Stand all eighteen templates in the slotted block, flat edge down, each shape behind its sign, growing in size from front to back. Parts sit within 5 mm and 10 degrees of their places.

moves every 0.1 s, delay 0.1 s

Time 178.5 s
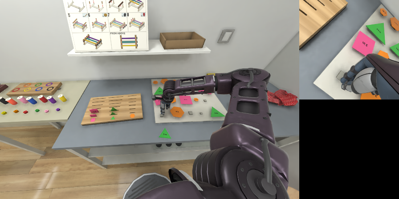C547 R518627339501589455497545589000t513536605i521543606m505552605r492534555l482533550e577553314 E472547

R499491499m500495500
Rm500495500
Rm500495500
Rm500495500
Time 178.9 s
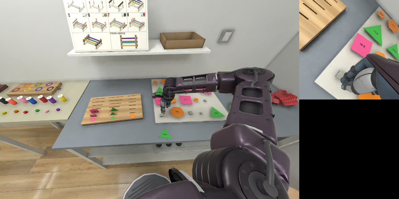C547 R518624339501589454497546589000t512535605i521543606m505546605r492534555l482533550e578552314 E472547

Rm500498500
Rt500497501i500506502m500497498
Rt500483502i500521503m499491487
Rt500473502i497535501m499489471
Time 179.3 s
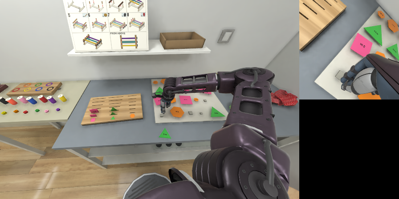C547 R518624339501589454497546589000t512534605i521545606m505543604r492534555l482533550e578552314 E472547

Rt500461498i494538497m500495463
Rt500468496i494525496
Ri495515496
Ri497506498
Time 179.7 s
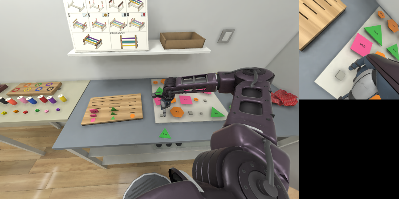C547 R518624339501589454497546589052t512495605i515585605m505535566r492534555l482533550e578552314 E472547

Rm500501497
hold
B502506495
B508518484
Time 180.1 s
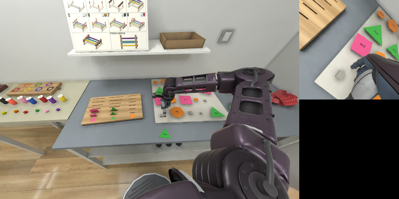C547 R518624339501589454497546589060t512490603i513589604m505536563r492534555l482533550e578552314 E472547

B515533471
B520544463
B521547461
B519542465
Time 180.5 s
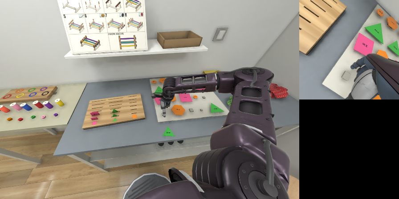C547 R517624339501589455497545589060t512490603i513589604m505536563r492534555l482533550e579552315 E472547

B513529475
B506514488
R504500500 B503511490
B505521481
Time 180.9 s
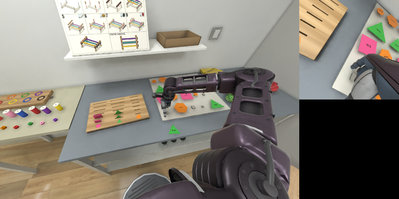C547 R519624339502589454497546589060t512490603i513589604m505536563r492534555l482533550e580552314 E472547

B510538468
B514548461
B514549461
B512541467
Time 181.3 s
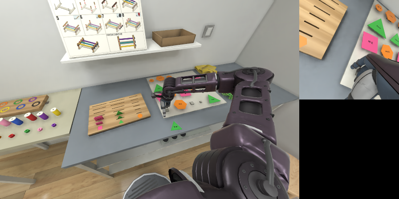C547 R518623339502589455497545589060t512490603i513589604m505536563r492534555l482533550e579552316 E472547

B507526479
B503512490
B502513489
B503527478
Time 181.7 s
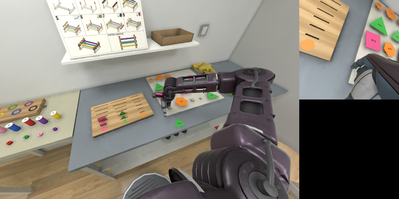C547 R519624339501589454497546589060t512490603i513589604m505536563r492534555l482533550e579552314 E472547

B505543466
B507550461
B507548463
B505538470
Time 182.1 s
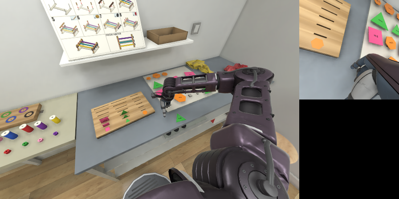C547 R518623339502589455497545589060t512490603i513589604m505536563r492534555l482533550e579552317 E472547

B502522482
hold
hold
hold
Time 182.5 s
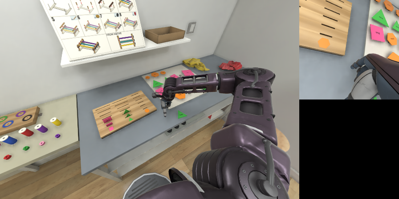C547 R519624339501589455497545589060t512490603i513589604m505536563r492534555l482533550e579552314 E472547

hold
hold
hold
hold
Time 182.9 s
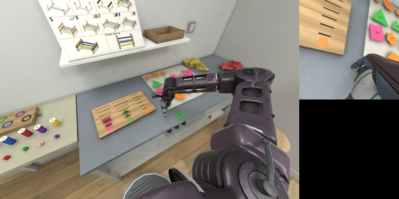C547 R518624339501589454497546589060t512490603i513589604m505536563r492534555l482533550e578552314 E472547

hold
hold
R504500500502499500500t500505501i499494501
R510500501505497500500t500510498i499486495
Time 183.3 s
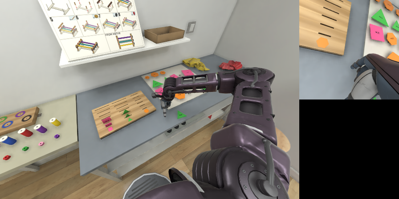C547 R518624339501589455497545589060t512490603i513589604m505536563r492534555l482533550e578552313 E472547

R518500503509494500500i500490498
R525501505512492501500t500508495i500494494
R531503506514491502500t500505495i500498496
R534505506515491502500t500504499i500499500
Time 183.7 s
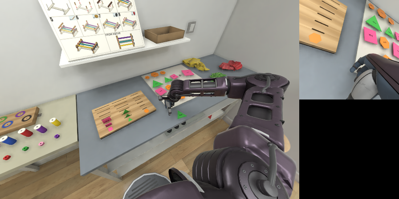C547 R526624341504594467489533594042t513501600i512576600m505536563r492534555l482533550e585553308 E472547

R536507506516490502500t500507499i500494499m500500498r500500499l500500499
R536510507516490503500t500502499i500499500m501500500r499500500l501500500
R533512507514490503500t501505498i501495498m500500499r500500499l500500499
R528513506512492503500t500507499i501493499m500500497r500500498l501500498
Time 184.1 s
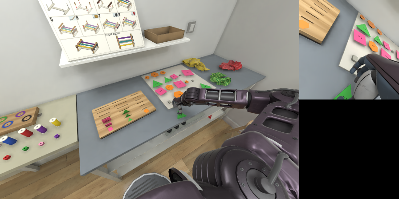C547 R541628345503599488475512596035t513507598i512572599m505536562r492534555l482533550e596557293 E472547

R520511504509494503500t500509499i501490499m500500497
R513509503507496502500t500507499m500500497r500500498l501500498
R506505502t500492499i499509499m500500503r500500502l500500501
Ri499511499r500500502
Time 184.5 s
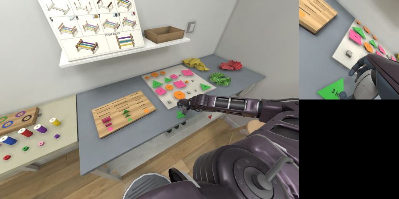C547 R548632348500600500467500594022t513515597i513563598m505536559r492534553l483533548e601559285 E472547

hold
R499500499r500500501l500500501
hold
R499502499
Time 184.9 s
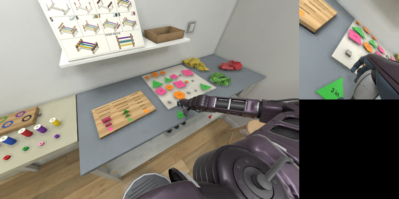C547 R549632348500600500467500594038t513505597i512574597m505536562r492533555l482532549e601559285 E472547

R499507499
R499511499
R499513499
R499513499
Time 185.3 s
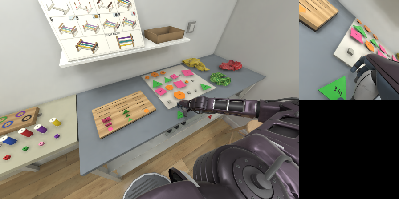C547 R549636347500600500467500594038t513504596i512574597m505536562r492533555l482532550e600559286 E472547

R499513499
R499510499
hold
hold
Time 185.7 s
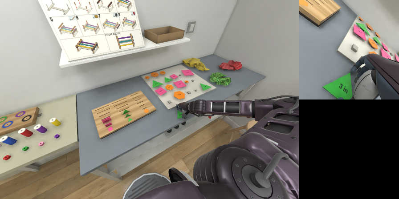C547 R548640347500600500467500594038t513504596i512574597m505536562r492533555l482532550e599559288 E472547

hold
R499501500499501501500
R499502501
R499503501
R500503500
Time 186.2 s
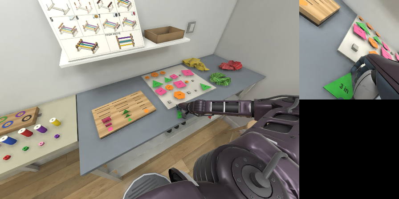C547 R548641347499600499468500595038t513504596i512574597m505536562r492533555l482532550e599559289 E472547

R500503499
R499500499
hold
hold
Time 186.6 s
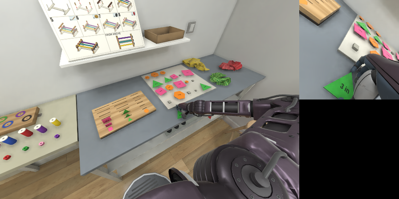C547 R548641347499600499468500595038t513505596i512575597m505536562r492533555l482532550e599559290 E472547

R500500500
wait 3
R499501500
R499503500
R499504500i500500501
R500505500
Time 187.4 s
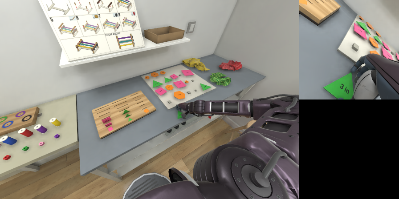C547 R548641348499600499468500595038t513504596i512574597m505536562r492533555l482532550e598559290 E472547

R500505500i501500501
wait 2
Rt500504496i501495495
Rt500505495i500495495
Ri500496497
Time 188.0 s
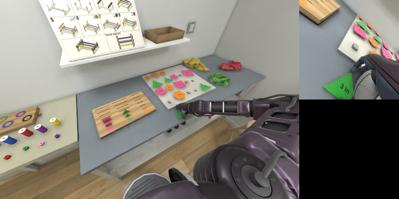C547 R549642348499600500468500595038t513505595i513574596m505536562r492533555l482532550e598559290 E472547

Rt500502501i500497501
R499503499t500504502i501493502m500500498r500500498l500501498
R499504499m500500497l501500498
Rt500506499i501492498r500500497
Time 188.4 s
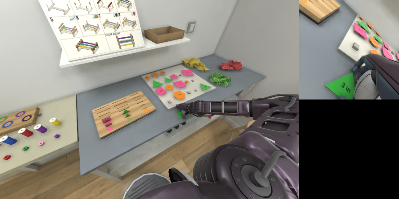C547 R549642348499600500468500595035t513507593i512573593m505536562r492533555l482533549e598559290 E472547

Rm500500497l500500498
hold
R500505500m500500497r500500498l500500498
hold
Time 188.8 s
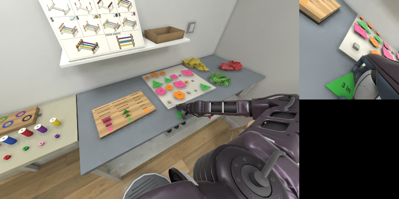C547 R549642348499600500468500595035t513507592i512573592m505536558r492533552l482533546e598559291 E472547

hold
Rm500500498r500501498l500501499
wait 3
R500503500m500501499r499501499l500501499
R500502500
R500499500
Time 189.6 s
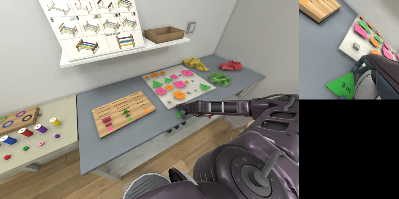C547 R549642348499600499468500595036t513507592i512573592m505537554r492535549l482534544e598559291 E472547

R500496499
R499489499
R498481499
R499478500
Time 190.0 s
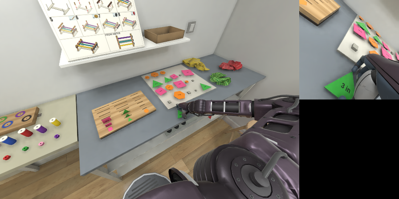C547 R549640347499600499468501595036t513507593i512573592m505537554r491535548l482535544e599559289 E472547

R499480500
R499488500
hold
R499499500
